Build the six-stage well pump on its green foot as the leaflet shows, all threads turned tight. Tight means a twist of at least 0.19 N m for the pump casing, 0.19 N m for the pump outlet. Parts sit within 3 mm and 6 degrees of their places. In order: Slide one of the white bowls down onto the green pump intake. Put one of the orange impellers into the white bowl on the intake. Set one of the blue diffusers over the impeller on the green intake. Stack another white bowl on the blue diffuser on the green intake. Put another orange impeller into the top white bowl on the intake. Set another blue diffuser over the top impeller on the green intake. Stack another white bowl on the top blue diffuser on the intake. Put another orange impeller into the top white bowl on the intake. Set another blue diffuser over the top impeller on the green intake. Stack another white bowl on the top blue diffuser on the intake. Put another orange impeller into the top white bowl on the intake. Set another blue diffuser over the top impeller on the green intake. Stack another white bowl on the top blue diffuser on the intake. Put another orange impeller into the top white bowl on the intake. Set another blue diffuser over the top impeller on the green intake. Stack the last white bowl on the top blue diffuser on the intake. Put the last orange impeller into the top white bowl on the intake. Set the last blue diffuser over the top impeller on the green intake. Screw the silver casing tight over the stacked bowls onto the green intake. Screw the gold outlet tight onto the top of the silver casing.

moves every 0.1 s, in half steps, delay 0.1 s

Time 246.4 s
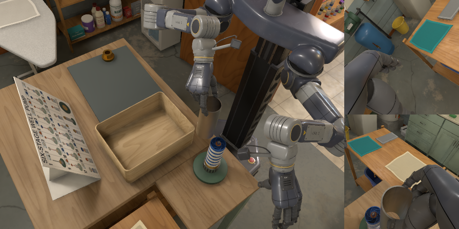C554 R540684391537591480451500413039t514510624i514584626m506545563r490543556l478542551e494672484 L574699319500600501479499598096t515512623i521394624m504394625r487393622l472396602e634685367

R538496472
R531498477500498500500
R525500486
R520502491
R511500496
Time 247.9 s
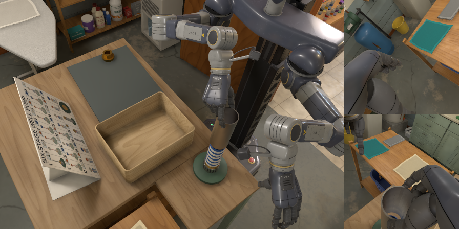C554 R550685384537591480453500412039t514510624i514584626m506545563r490543556l478542551e500673474 L574699319500600501479499598096t515512623i521394624m504394625r487393622l472396602e634685367

hold
hold
R499500504
R501504504
R501508506
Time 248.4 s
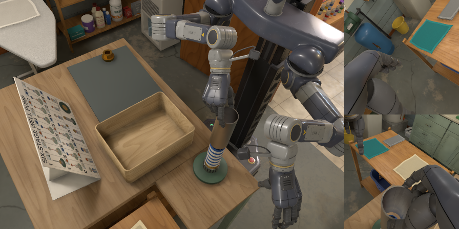C554 R550686384537591480453500412039t514510624i514584626m506545563r490543556l478542551e499674474 L574699319500600501479499598096t515512623i521394624m504394625r487393622l472396602e634685367

R501508506
R501506506
R501506504
R501508504
R501508504
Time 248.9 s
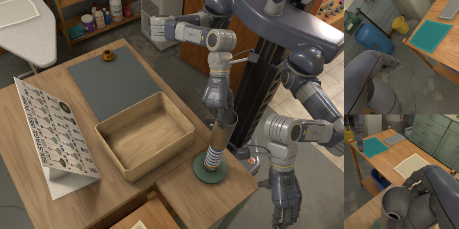C554 R550689384538591480453500412039t514510624i514584626m506545563r490543556l478542551e499676475 L574699319500600501479499598096t515512623i521394624m504394625r487393622l472396602e634685367

R499506504
R499506504
R499508506
R501506506
R501500504
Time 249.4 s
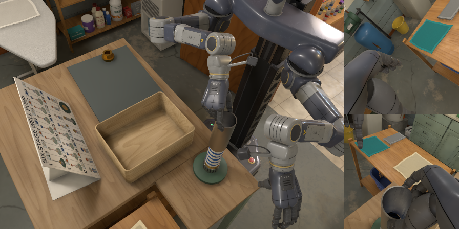C554 R550692384537591480453500412039t514510624i514584626m506545563r490543556l478542551e498677475 L574699319500600501479499598096t515512623i521394624m504394625r487393622l472396602e634685367

hold
hold
hold
R499508504
R499524504e493510505
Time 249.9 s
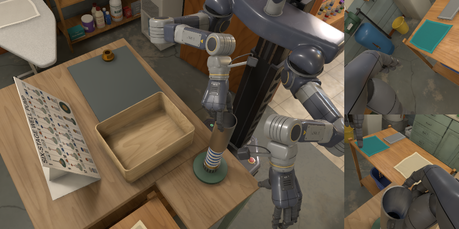C554 R550693384537591480453500412039t514510624i514584626m506545563r490543556l478542551e498678475 L574699319500600501479499598096t515512623i521394624m504394625r487393622l472396602e634685367

R499540504e491518504
R499550504e489528504
R499562504e489534504
R499566504e489538504
R501566506e491538502
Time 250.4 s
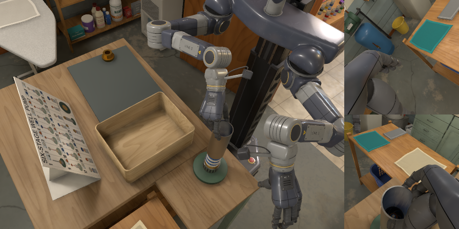C554 R550709384538591481453501412039t514510624i514584626m506545563r490543556l478542551e495686476 L574699319500600501479499598096t515512623i521394624m504394625r487393622l472396602e634685367

R501562504e491532506
R499554504e493530505
R499544504e495526503
R499532504e498520502
R501520504e500510500
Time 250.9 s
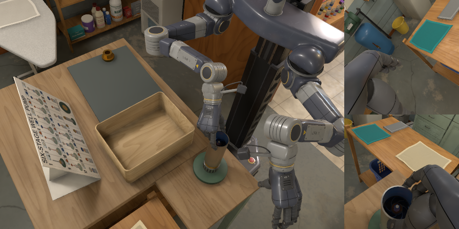C554 R550724384538591480453501412039t514510624i514584626m506545563r490543556l478542551e493693478 L574699319500600501479499598096t515512623i521394624m504394625r487393622l472396602e634685367

R499510504
R499506504
hold
hold
hold
